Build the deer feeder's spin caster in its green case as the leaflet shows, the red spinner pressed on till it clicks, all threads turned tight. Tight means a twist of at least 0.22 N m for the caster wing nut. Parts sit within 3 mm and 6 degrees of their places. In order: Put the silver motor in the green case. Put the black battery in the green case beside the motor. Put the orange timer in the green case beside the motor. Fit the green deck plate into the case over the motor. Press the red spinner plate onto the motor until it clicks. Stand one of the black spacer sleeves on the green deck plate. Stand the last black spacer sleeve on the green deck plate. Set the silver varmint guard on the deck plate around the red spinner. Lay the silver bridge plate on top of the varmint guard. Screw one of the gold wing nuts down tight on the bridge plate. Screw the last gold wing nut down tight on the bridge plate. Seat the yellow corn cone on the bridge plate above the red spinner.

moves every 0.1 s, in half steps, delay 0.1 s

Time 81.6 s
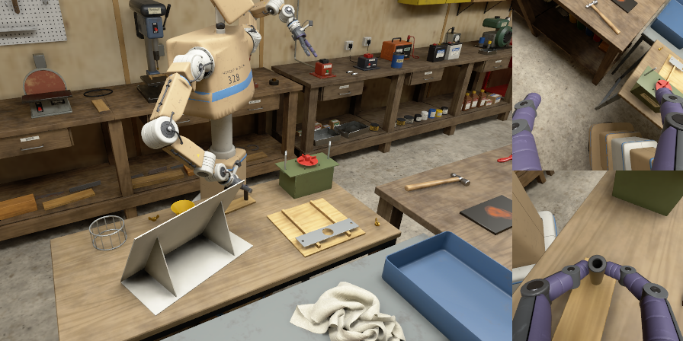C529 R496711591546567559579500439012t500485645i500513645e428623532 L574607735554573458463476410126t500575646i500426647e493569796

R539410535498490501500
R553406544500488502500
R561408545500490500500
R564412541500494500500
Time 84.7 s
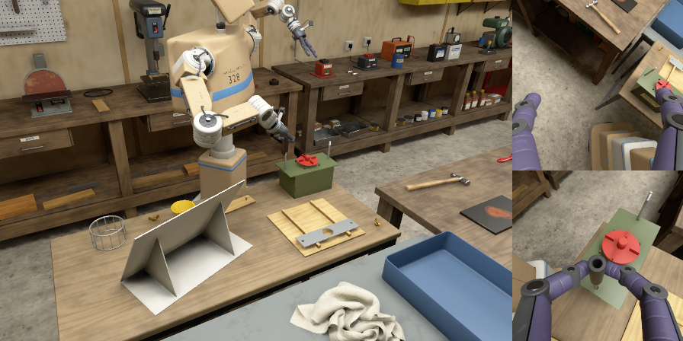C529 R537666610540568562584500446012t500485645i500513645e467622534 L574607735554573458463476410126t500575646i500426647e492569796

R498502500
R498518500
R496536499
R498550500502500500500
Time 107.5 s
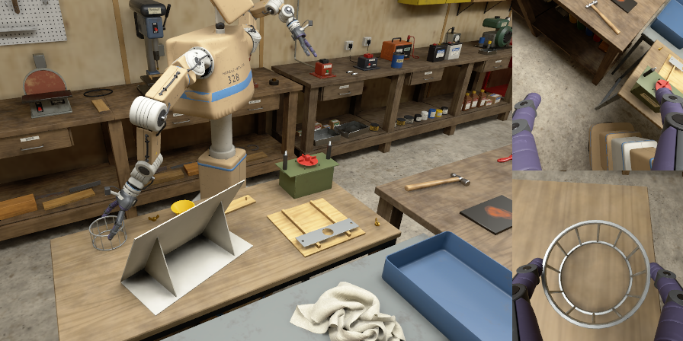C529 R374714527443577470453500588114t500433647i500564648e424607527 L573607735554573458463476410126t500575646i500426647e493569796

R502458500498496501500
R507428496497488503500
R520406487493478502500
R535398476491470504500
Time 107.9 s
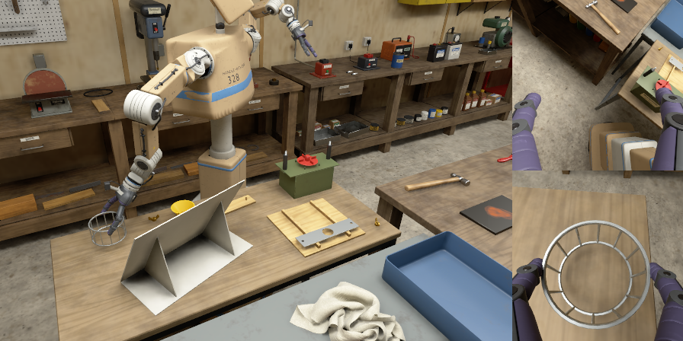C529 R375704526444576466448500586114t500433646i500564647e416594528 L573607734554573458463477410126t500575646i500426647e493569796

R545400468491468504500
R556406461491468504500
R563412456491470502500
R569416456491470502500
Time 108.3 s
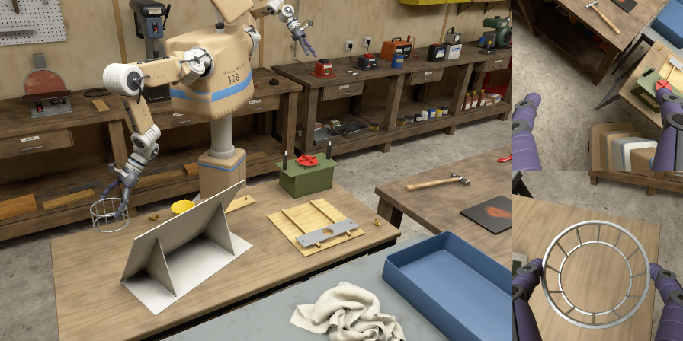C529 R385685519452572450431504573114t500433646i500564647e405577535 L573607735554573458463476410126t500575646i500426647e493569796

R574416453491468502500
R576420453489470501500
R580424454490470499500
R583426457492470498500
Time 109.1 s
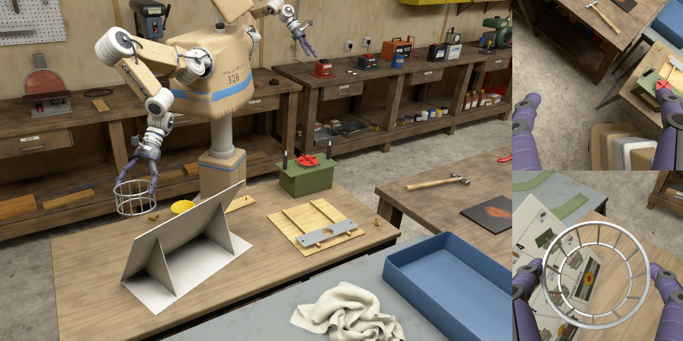C529 R418655500478566428408510537114t500433646i500564647e401560545 L573607735554573458463476410126t500575646i500426647e493569796

R591436466492468498500e492488515
R592438470493468496500e490492514
R594440472493468496500
R597442475495466497500
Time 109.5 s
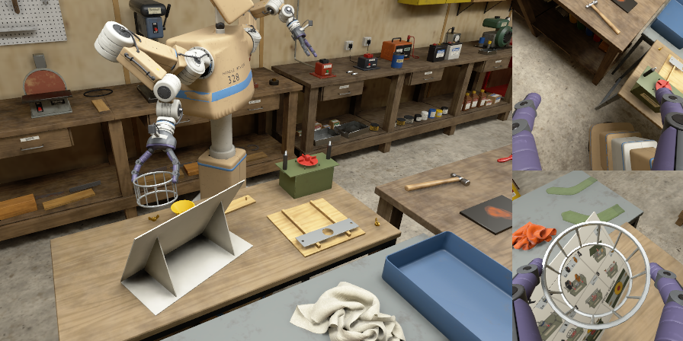C529 R437642493496562422402513515114t500433646i500564647e400558547 L573607735554573458463476410126t500575646i500426647e493569796

R599444478495466495500
R599446484495464495500
R602446489495464495500
R605448494497462495500
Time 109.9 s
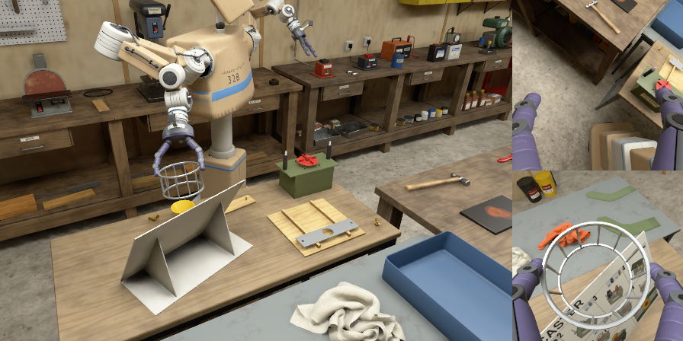C529 R457631489517560422402515491114t500433646i500564647e399559547 L573607735554573458463476410126t500575646i500426647e493569796

R606452498497462495500
R606456505497460495500
R607460511497460495500
R606464521499460496500
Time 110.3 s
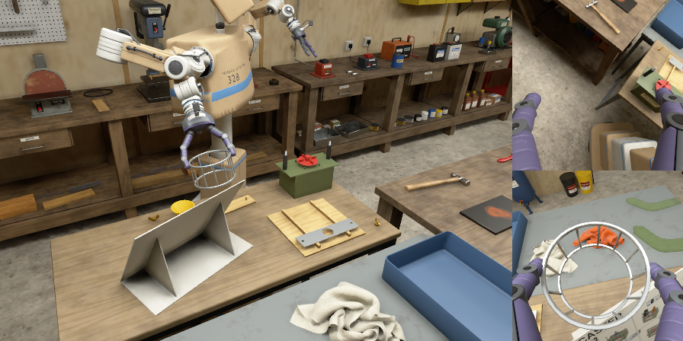C529 R480622489539558428408517464114t500433646i500564647e401563543 L573607735554573458463476410126t500575646i500426647e493569796

R604468529499460498500
R606472538499458498500
R600478544500460498500
R598482554500460500500
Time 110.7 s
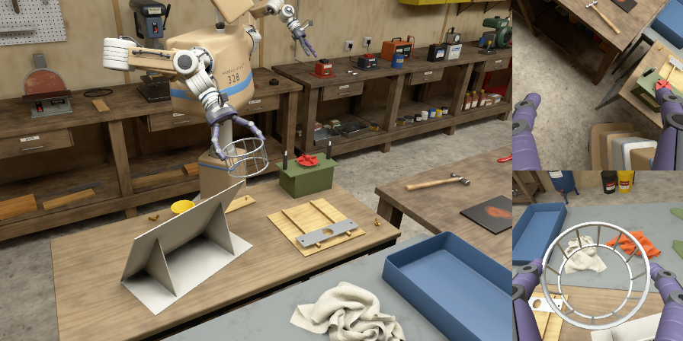C529 R502617495558557442422518440114t500433646i500564647e408568536 L574607734554573458463476410126t500575646i500426647e493569796

R593488563500460500500
R591494573500460500500e565572455
R584498575500464500500e582604453
R577502580500464502500e601616460
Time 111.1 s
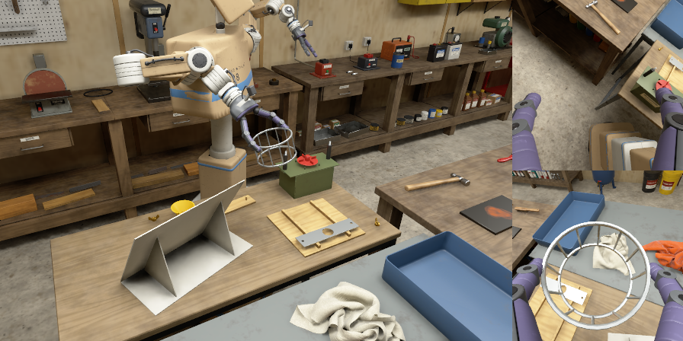C529 R522615508571558460442518421114t500433646i500564647e421583526 L574607735554573458463476410126t500575646i500426647e493569796

R573506587500464502500e603588475
R569510594499466504500e595550485
R561512598499468504500e581524492
R554516603499468504500e571506498
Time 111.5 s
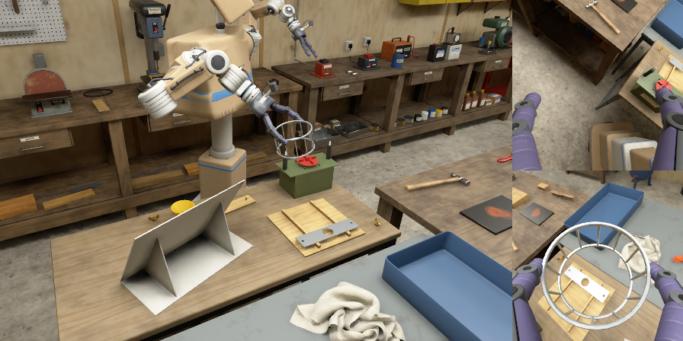C529 R537617526578559478462516409114t500433646i500564647e441596522 L574607734554573458463477410126t500575646i500426647e493569796

R548520601499470504500e564500500
R546524603497470505500e567490503
R543526606497472505500e571484506
R537528605497474505500e568484507
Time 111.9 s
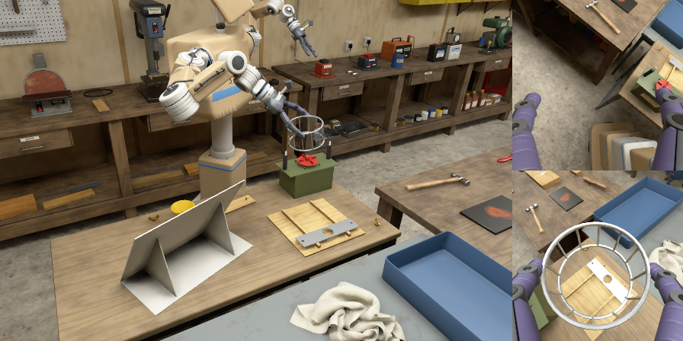C529 R548623548578562493482513403114t500433646i500564647e455594523 L574607735554573458463477410126t500575646i500426647e492569796

R531528603499474506500e569490514
R528530606497474505500e574494517
R525532605497474505500e576498526
R522536607497474505500e578504532
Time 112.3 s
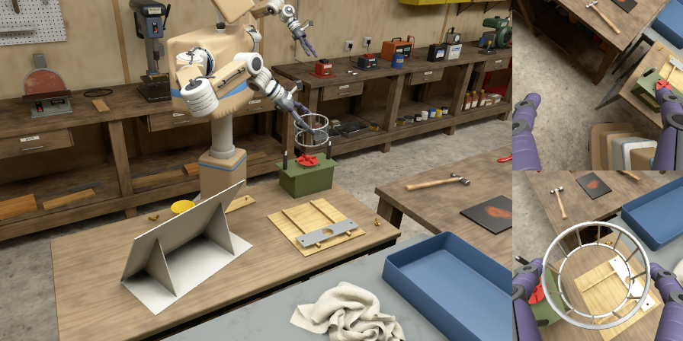C529 R555630572575565507501510400114t500433646i500564647e470593527 L574607735554573458463476410126t500575646i500426647e492569796

R521536604497476505500 Le500496498
R518538606497476505500
R514538607495476505500e575504546
R510546608494476507500e574504556
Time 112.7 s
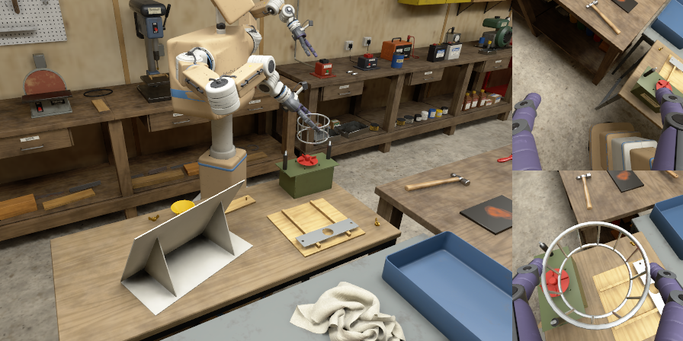C529 R560638592571568516516507401114t500433646i500564647e486594535 L574607735554573458463476410126t500575646i500426647e492569795

R509542603494478507500e570512555
R505548600492476506500
R504552598492474506500
R500550581492474506500
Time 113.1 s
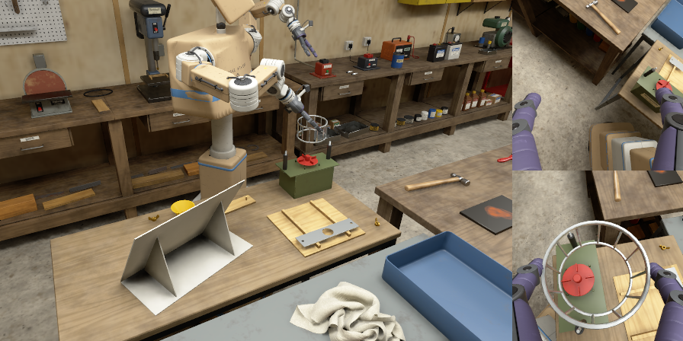C529 R562648613564573523531503405114t500433646i500564647e500598548 L574607735554573458463476410126t500575646i500426647e492569795

R498544557492476506500
R496530530495484505500
R498512510498492501500
R496500501
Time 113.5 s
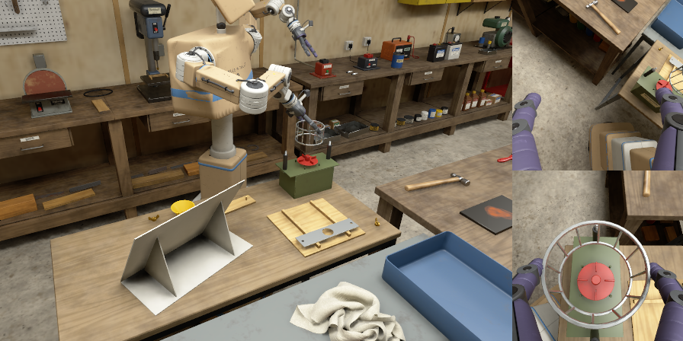C529 R562656624558577528544500410114t500433646i500564647e503602553 L574607735554573458463476410126t500575646i500426647e492569795

hold
hold
hold
hold
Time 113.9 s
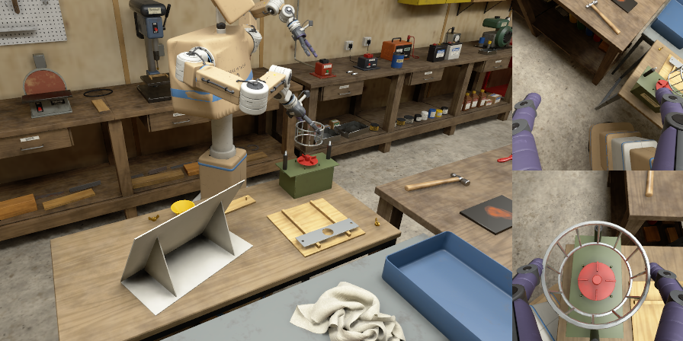C529 R562657624558577529545500411114t500433646i500564647e503602553 L574607735554573458463476410126t500575646i500426647e492569795

R495496497
hold
hold
hold
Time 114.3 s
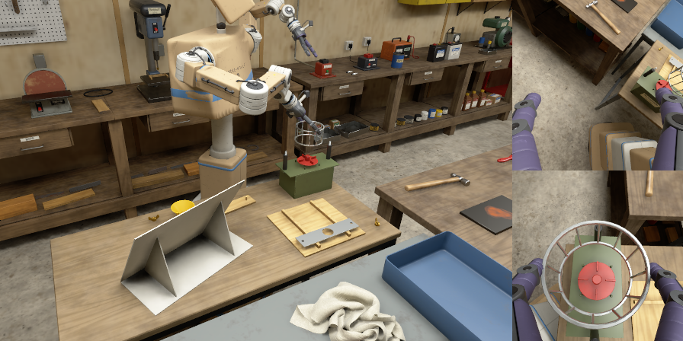C529 R562656624558576529545500411114t500433646i500564647e503602553 L574607735554573458463476410126t500575646i500426647e492569795

R496498499 L496498499
R496508499e501510502 L496508499e504510501
R496524499e501526502 L496524499e504526501
R496540499e500540500 L496540499e502538500
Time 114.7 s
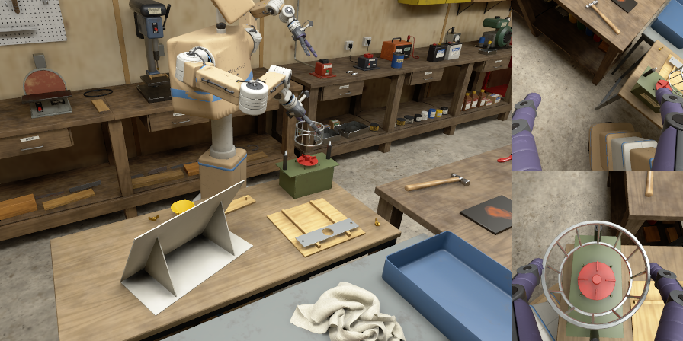C529 R562658624558576529545500411114t500433646i500564647e503604553 L574608735554573458463476410126t500575646i500426647e492571796

R496548499e500548500 L496546499e502542500
R497546497e500548500 L496546499e502542500
R497540497e502542500 L495540497e502540499
R499530498e504536501 L495530497e502538499
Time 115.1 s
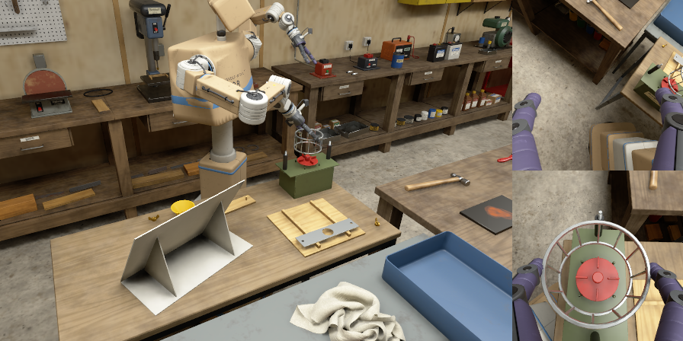C529 R562668624558577529545500411114t500433646i500564647e503614553 L574618735554573458463476410126t500575646i500426647e492580796

R498514500e503522503 L496514499e502526499
Le502508499
hold
hold
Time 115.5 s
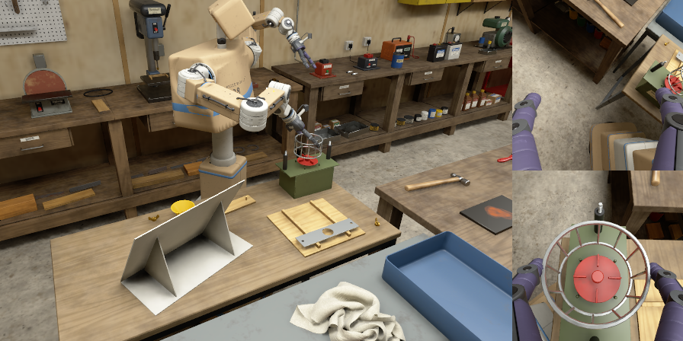C529 R562671624558576529545500411114t500433646i500564647e503616553 L574621735554573458463476410126t500575646i500426647e491583795

hold
R498510493500496498500
R501526490503494497500
R498542491
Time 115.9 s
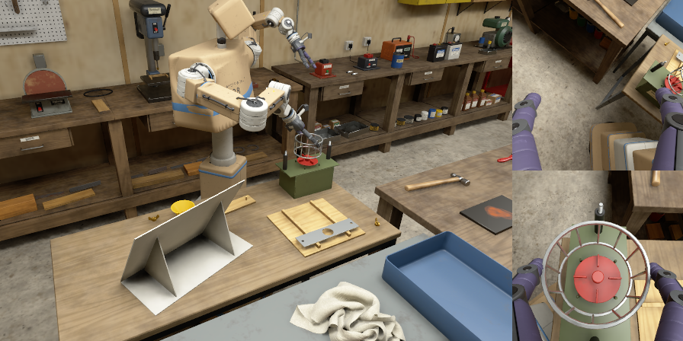C529 R562673623558576530546500411114t500433646i500564647e501619551 L574622735554573458463476410126t500575646i500426647e491583795

R497548495
R496542499
R498528500
R496518499
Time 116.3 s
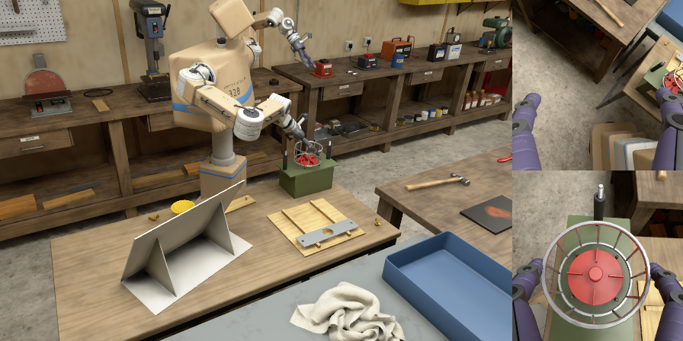C529 R562682623558575531547500412114t500433646i500564647e499625550 L574621735554573458463476410126t500575646i500426647e491583795

R496516499
hold
hold
hold
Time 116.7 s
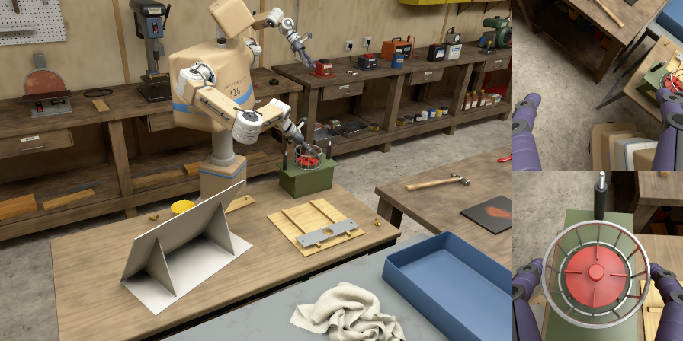C529 R562685623558575531547500412114t500433646i500564647e498627550 L574621735554573458463476410126t500575646i500426647e491583795

R496500499t500508502i500490502
Rt500501500i500500501
Rt500498500i500502500
R497494497t500496500i500503500
R499474496t500492500i500507500
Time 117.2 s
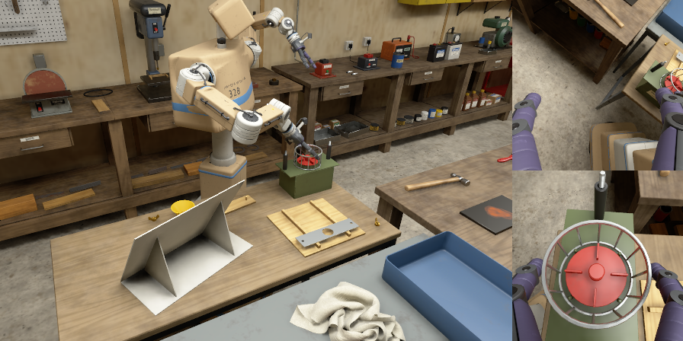C529 R562685623558575531547500412120t500430646i500567647e498627550 L574622735554573458463476410126t500575646i500426647e491583795

R499450489500502498500t500494500i500507500
R497434464499504496500t500498500
R496428437500508494500i500501500
R494426420502510492500
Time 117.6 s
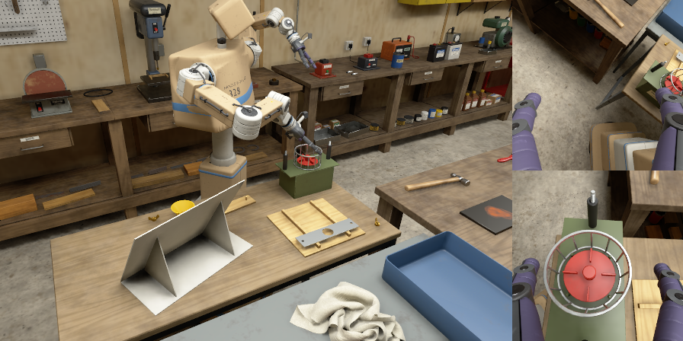C529 R562673616561574529544499410126t500425646i500574647e496620545 L574622735554573458463476410126t500575646i500426647e491583795

R491430415501510494500
R487430412501510494500
R485432414501512494500
R481434413501512494500
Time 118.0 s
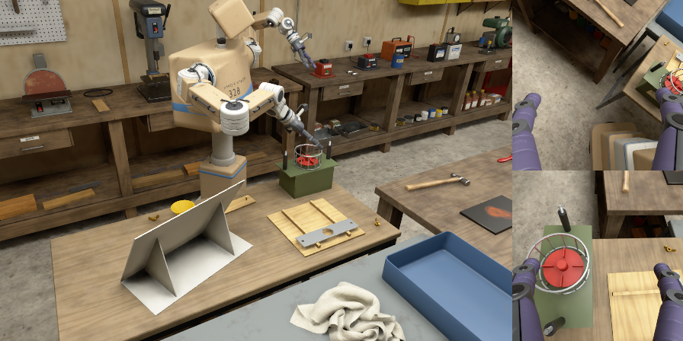C529 R560659598566570526538498407126t500426646i500574647e485612535 L574621735554573458463476410126t500575646i500426647e491583795

R477436412501512494500
R473436411501512494500
R471438412501512494500
R467440413501514494500
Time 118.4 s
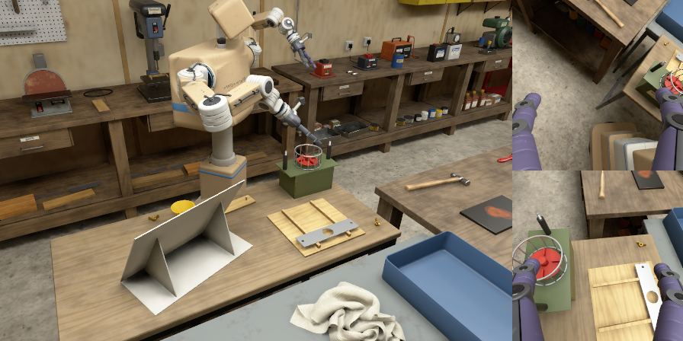C529 R556646580571567521530498404126t500426646i500574647e470605527 L574621735554573458463476410126t500575646i500426647e491583795

R464442414501514494500
R460444413502516492500
R458444415502516492500
R453446416502518492500
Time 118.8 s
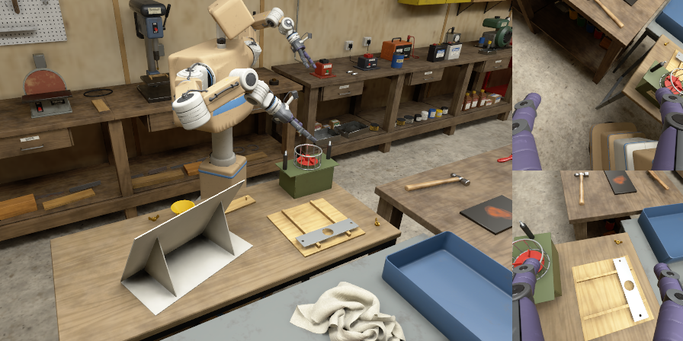C529 R548635563576563514519498402126t500426646i500574647e453602523 L574621735554573458463476410126t500575646i500426647e491583795

R451450419502520492500
R457466435504520491500
R466480454504518493500
R480490474501512494500
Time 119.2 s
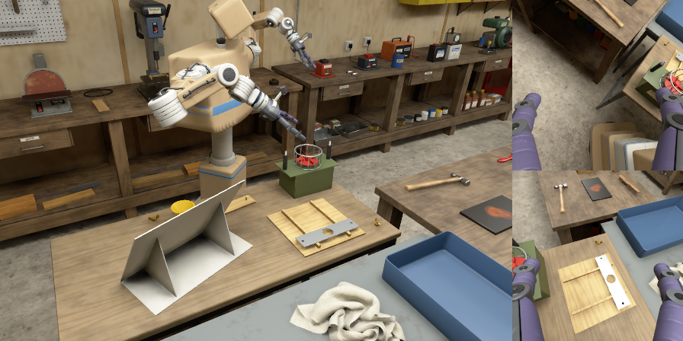C529 R540628549581558504505500400126t500426646i500574647e438601523 L573621735554573458463476410126t500575646i500426647e492583795

hold
hold
hold
hold
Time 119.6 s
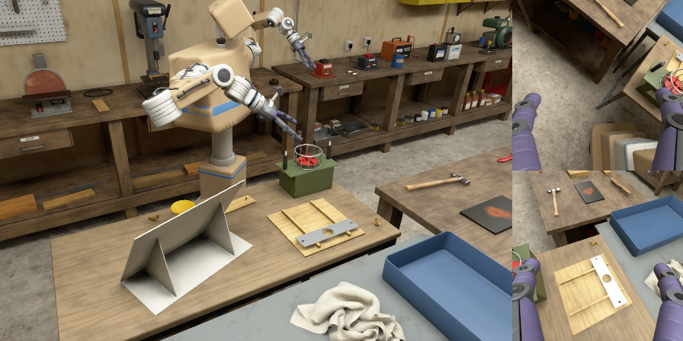C529 R540627548582557503503500400126t500426646i500574647e436601523 L574621735554573458463476410126t500575646i500426647e492583795

hold
hold
R498498501
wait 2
B500500498
B500501493
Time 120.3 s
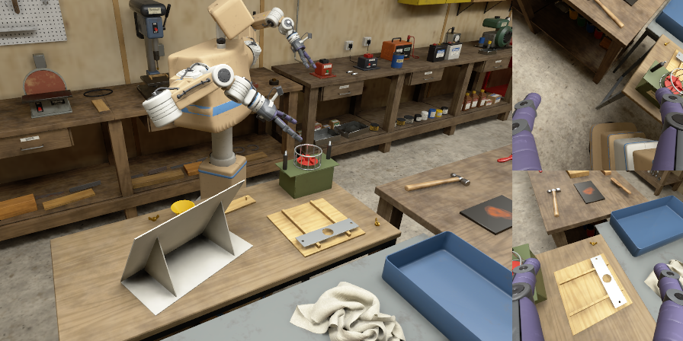C529 R539627548582557503503500400126t500426646i500574647e436601523 L574621735554573458463476410126t500575646i500426647e492583795

B500502486
B500504478
B500505470
B500506462
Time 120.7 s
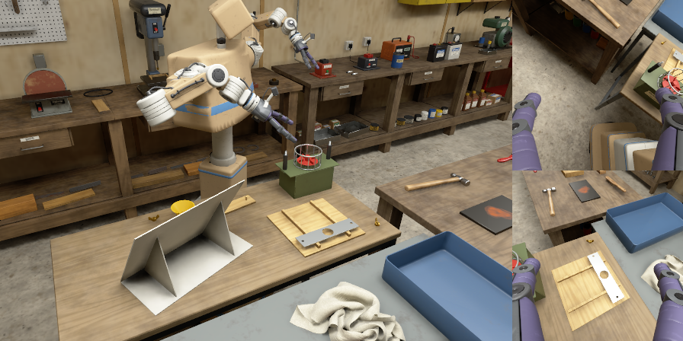C529 R533627545582557498497500400126t500426646i500574647e428601526 L578621729551573455457476413126t500575646i500426647e500583795

L498498501 B500507456
B501508449
B501509442
B501510436
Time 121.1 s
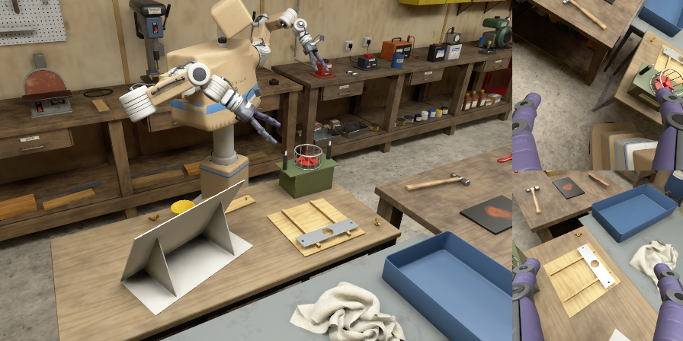C529 R517627539581557486483500401126t500426646i500574647e411601535 L588621715544573448445476420126t500575646i500426647e520582791

B500511432
R497496503 B501512426
B501512422
B501513417
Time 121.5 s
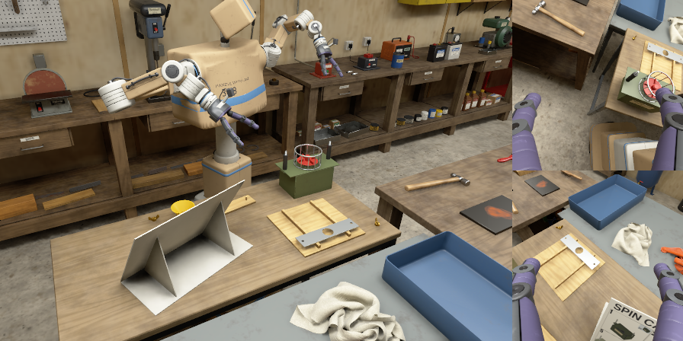C529 R493627536576557470464500407126t500426646i500574647e389601553 L598621694533573440430476432126t500575646i500426647e547582782

B501513414
B501514414
B501514410
B501514410
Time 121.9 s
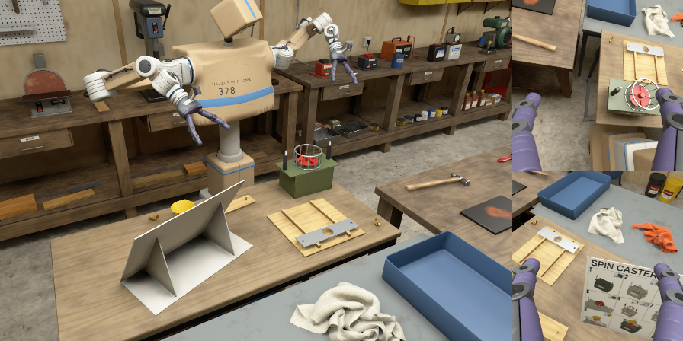C529 R464627538567557452442500419126t500426646i500574647e367601581 L605621665517573434416476452126t500575646i500426647e577582763

B501514411
B501514411
B501514413
B501514413
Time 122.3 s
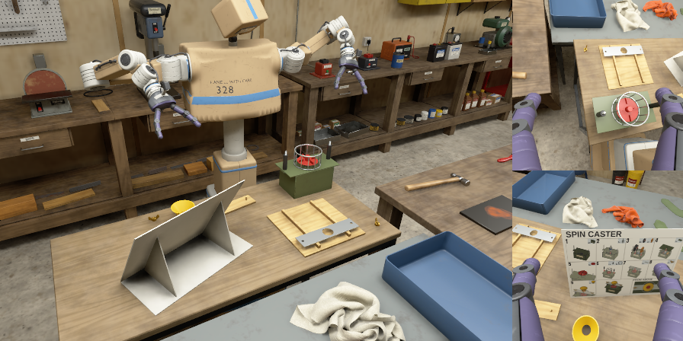C529 R436627547552557437423500436126t500426646i500574647e352601613 L604621635500573432406476474126t500575646i500426647e601582737

B501513417
B501512421
B501512426
B501511429
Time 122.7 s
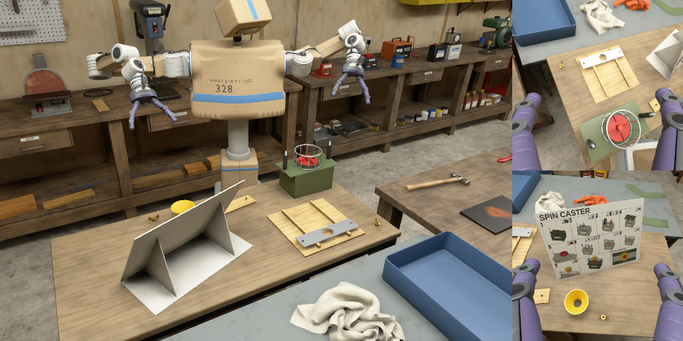C529 R413627562537557427411500455126t500426646i500574647e347601645 L597621609485573434403476496126t500575646i500426647e617582709

B501510434
B500509440
B500509446
B500508453
